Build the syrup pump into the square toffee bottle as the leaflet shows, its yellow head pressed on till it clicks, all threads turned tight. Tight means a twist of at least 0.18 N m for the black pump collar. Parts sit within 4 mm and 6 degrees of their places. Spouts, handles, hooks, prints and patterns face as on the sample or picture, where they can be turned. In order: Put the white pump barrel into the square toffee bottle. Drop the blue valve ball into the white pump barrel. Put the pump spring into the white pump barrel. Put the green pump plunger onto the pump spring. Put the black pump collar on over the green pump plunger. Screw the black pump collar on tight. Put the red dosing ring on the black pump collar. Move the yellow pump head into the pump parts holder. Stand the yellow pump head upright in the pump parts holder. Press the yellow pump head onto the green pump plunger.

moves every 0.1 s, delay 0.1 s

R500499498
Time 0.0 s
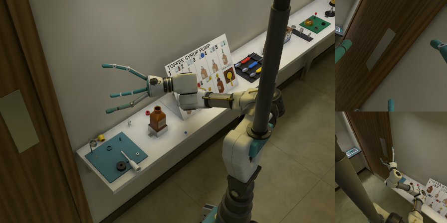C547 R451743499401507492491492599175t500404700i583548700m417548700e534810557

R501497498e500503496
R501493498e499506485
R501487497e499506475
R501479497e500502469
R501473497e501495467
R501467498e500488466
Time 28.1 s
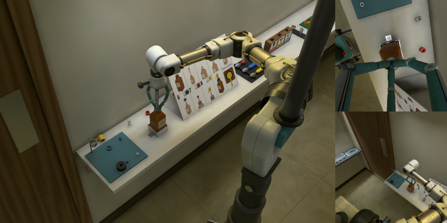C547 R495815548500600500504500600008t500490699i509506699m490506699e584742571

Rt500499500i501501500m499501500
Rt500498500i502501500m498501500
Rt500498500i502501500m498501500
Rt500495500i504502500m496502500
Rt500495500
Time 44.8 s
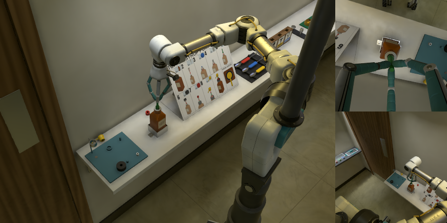C547 R495804549494600498412494454004t500493698i508505699m492505699e587727574

R500509498
R501511498t500514495m522487489
R501513498
R501513499
R501510499
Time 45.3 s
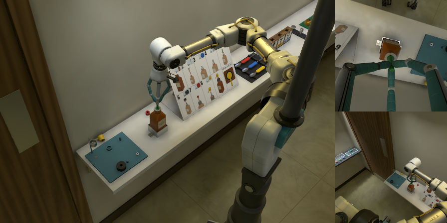C547 R495807549494600499412494454004t500493698i507505699m492505699e587729574

hold
R500502498
R500499498
R500498498
hold
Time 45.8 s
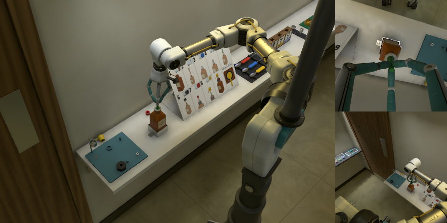C547 R495807549494600498412494454004t500493698i507505699m492505698e587729574

hold
R501499498
hold
hold
hold
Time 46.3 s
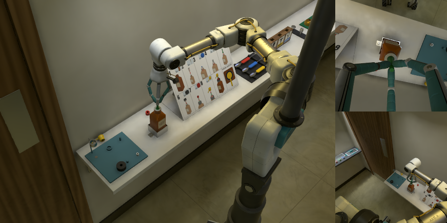C547 R495807549494600498412494454004t500493698i507505699m492505698e587729574

Rt500508498i488494495m512493495
Rt500501500i499499500m501499500
Rt500499500i501500500m499500500
Rt500499500i501501500m499501500
Rt500498499i501501499m499501499
Rt500498500i502501500m498501500
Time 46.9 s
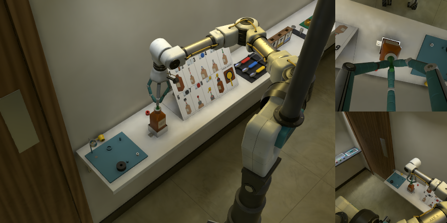C547 R495807549494600498412494454010t500490698i510506699m490506699e587729574

Rt500497500i503502500m497501500
Rt500497500m498501500
Rt500496500i502501500m498501500
Rt500497501i502501501
Rt500498501m499501501
hold
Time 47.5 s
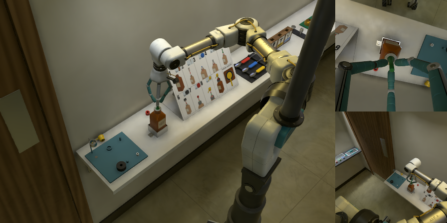C547 R495807549494600498412494454020t500484699i514509700m486508700e587729574

Rt500499500
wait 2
R500486499t500495500i504502500m496502500
R499474497500498500500t500490500i509505500m491505500
R495465491500494500500t500485500i513507500m487507500
R488466480501488499500t500488500i512506500m488507500
R477478465501481499500t500493500e468487489
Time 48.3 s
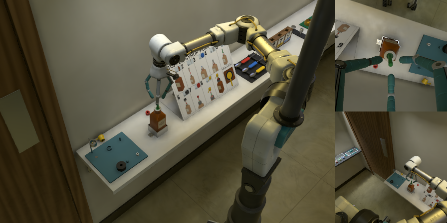C547 R494799547494600498414494449050t500468699i527515700m473515700e586725574

R466491452502474499500
R460505442502468499500
R457513438502464499500
R456518437502461500500
R457522438502459500500e445511463
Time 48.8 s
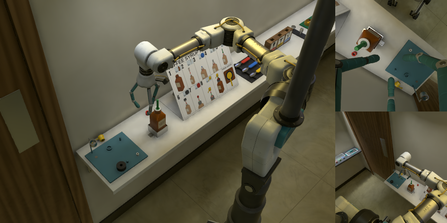C547 R479800527497600499442497419056t500466699i530517700m470517700e566725565

R458526439502457500500e447510460
R459530440502457500500
R460535443502457500500
R463541446502458499500
R467548451501459499500
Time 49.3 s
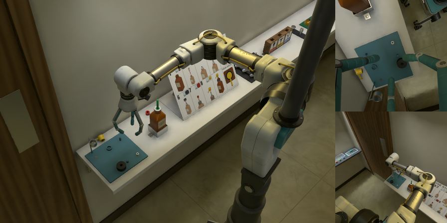C547 R463812505499600500495500400056t500466699i530517700m470517700e545730547

R471555457501462499500
R478561467501465500500
R484565476500470500500e485532464
R491558486500477501500e491528474
R496547493500485501500
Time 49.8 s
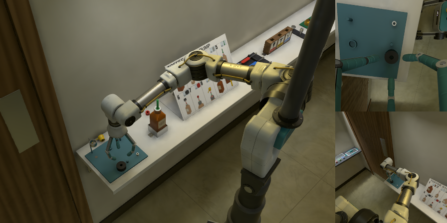C547 R454835492501600500539499408056t500466699i530517700m470517700e536742531

R499529497
R501515499
hold
hold
hold
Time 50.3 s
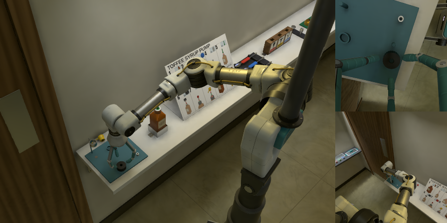C547 R454843492500600500546500411056t500466699i530517700m470517700e535746529

hold
R500507498500499500500
R500516498
R500522498
R500522498
R500518498501500500500
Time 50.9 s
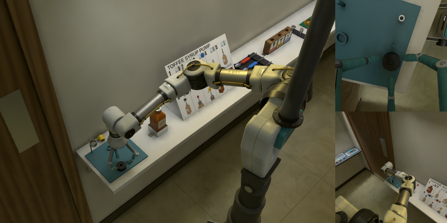C547 R454848492500600500546500411056t500466699i530517700m470517700e535749527

R501514498
hold
R501504499
hold
hold
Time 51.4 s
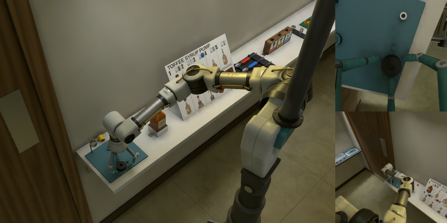C547 R454852492500600500546500411056t500466699i530517700m470517700e535751525

hold
Rt500502500i497499500m503498500
Rt500505500i495498500m505497500
Ri495497500
Rt500505500i495497500m505497500
Rt500505500i495497500m505497500
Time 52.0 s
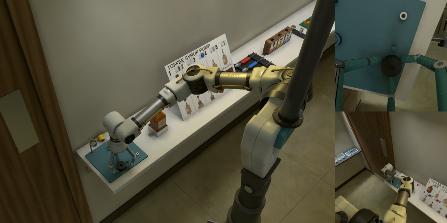C547 R454852492500600500546500411044t500471699i524514700m475514700e535751525

Rt500505500i495497500m505497500
Rt500501500i498499499m502499499
Rt500508498i489493496m511493496
Rt500516495i479488492m521488492
Rt500521493i473485490m527484490
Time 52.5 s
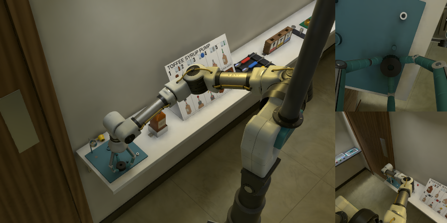C547 R454852492500600500546500411038t500474699i522512699m478513699e535751525

hold
hold
R500486499500499500500
R501471499500497500500
R503452502500492500500e501472518
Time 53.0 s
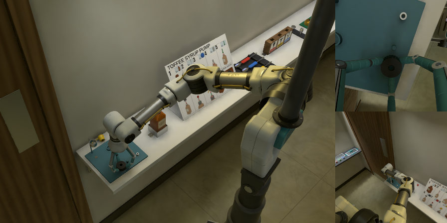C547 R454849492500600500547500412037t500476698i521513699m479513699e535750526

R507441507500486500500e503465525
R513434514500481500500e509460533
R519435523500477499500e516462538
R526439531500474499500e522463542
R531444537500472499500
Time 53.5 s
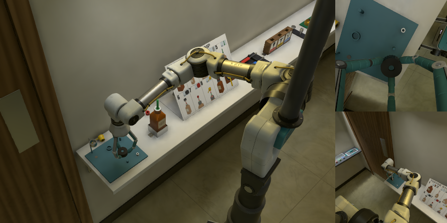C547 R459826498500600500567501426037t500476698i521513699m479513699e540736540

R535449542500471499500
R538454545500470499500
R539458547500470499500
R541463549500470499500e546476541
R542466550500471499500e548478538
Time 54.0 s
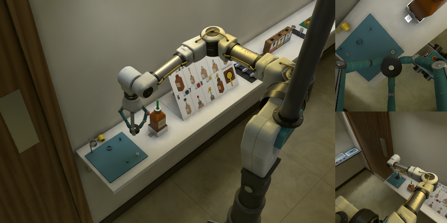C547 R473809516500600500591501458037t500476698i521513699m479513699e555725557

R543469551500472499500e551480536
R543472551500475499500e552484532
R542476550500478499500e550488528
R536480543500483499500e544489522
R528484534500487500500
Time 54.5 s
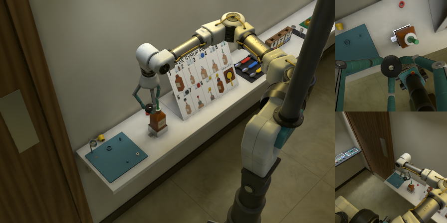C547 R490798536500600500599500489037t500476698i521513699m479513699e575718570

R518490520
hold
R503497502500499499500t500518495i473485490
hold
hold
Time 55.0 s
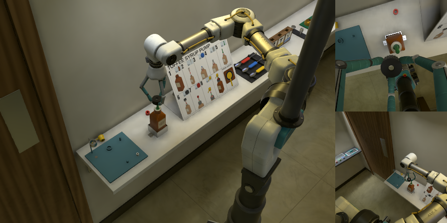C547 R494796542500600500600500496037t500476698i521513699m479513699e580717572

hold
R501500507
R501502515
R501506520
R501509519
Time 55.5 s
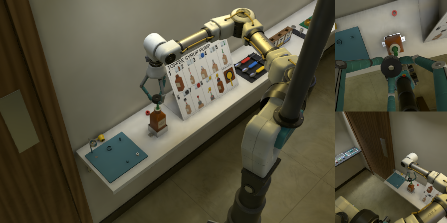C547 R494797545500600499600499496037t500476698i521513699m479513699e581717573

R501512512
R501514506
R501514501
R501513499
R500511499
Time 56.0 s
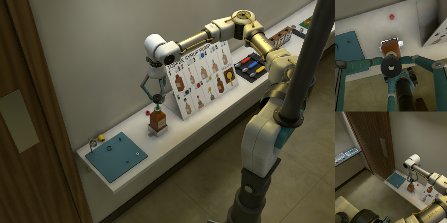C547 R495802549501600499600499496037t500476698i521513699m479513699e582720573

R500510499
R500511499
R500514498
R500517498
R500519499
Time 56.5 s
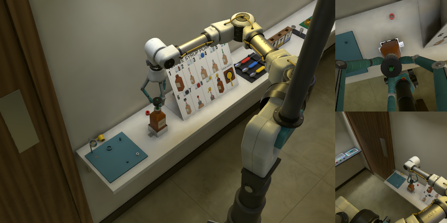C547 R495808549501600499600499496037t500476698i521513699m479513699e582723573

R500518499
R501516499
R501512498
R501510498
R500508498
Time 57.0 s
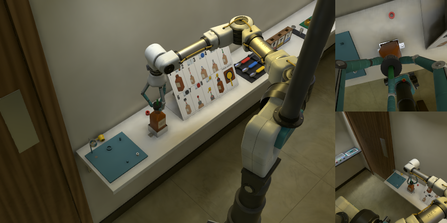C547 R495814549501600500600499496037t500476698i521513699m479513699e582727573

R500508498e501501500
R500507499
R500506499
hold
hold
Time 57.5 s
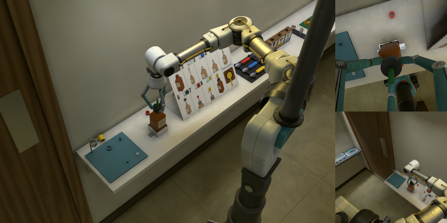C547 R494817549500600500600500496037t500476698i521513699m479513699e582727572

hold
hold
R500500499500517500500
R501500499500535500500
R501500499500555500500
R501500499500568500500e504505501
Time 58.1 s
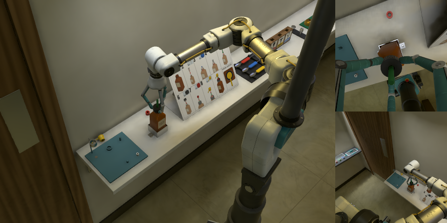C547 R494817549500600499597500477037t500476698i521513699m479513699e582728572

R501500499500576500500
R501501498501580500500
R502501498500581500500
R502500498500581500500e504505501
R501500498500581501500i472486490
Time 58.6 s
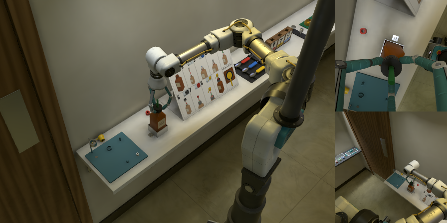C547 R495817549500600500532500405037t500476698i521512699m479513699e583730573

R501500498500581500500
R501501498500581500500
R501501498500581500500e503507500
R501500498500581500500
R500500498500581501500
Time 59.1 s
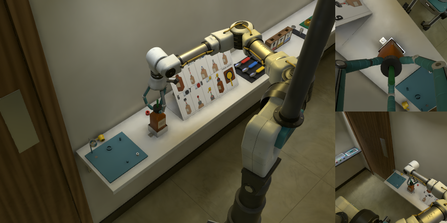C547 R495817549499600501431500427037t500476698i521513699m479513699e583733572

R500500498500581501500
R500500498500581501500e501508499
R500500498500581500500
R500500498500581500500
R499500498500581500500e499509498
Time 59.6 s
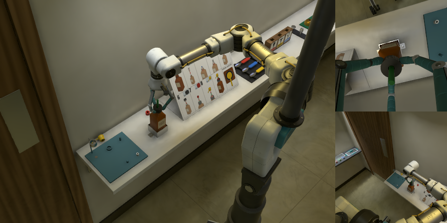C547 R495817549500600501404499526037t500476698i521513699m479513699e583736572

R500500498500580501500
R499500498500580501500
R499500498500581501500e502509499
R500500499500581500500
R500500499500580500500
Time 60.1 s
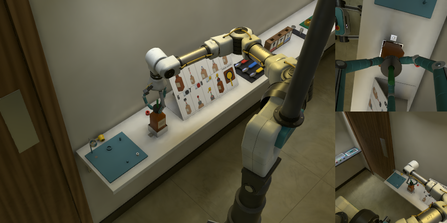C547 R495817549500600501477499597037t500476698i521513699m479513699e583739571

R499500499500576500500e500509498
R500500499500568501500
R500500499500549501500
hold
hold
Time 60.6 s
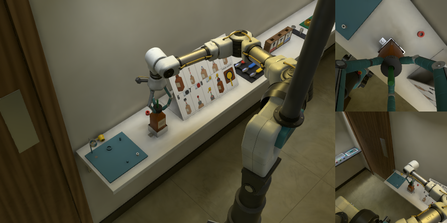C547 R495818549500600500562500578037t500476698i521513699m479513699e584742571

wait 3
Rt500513496i479489493m520488493
Rt500505499i493496498m507496498
Rt500499500i501500500m499500500
Rt500499500i501501500m499501500
Rt500498500i501501500m499501500
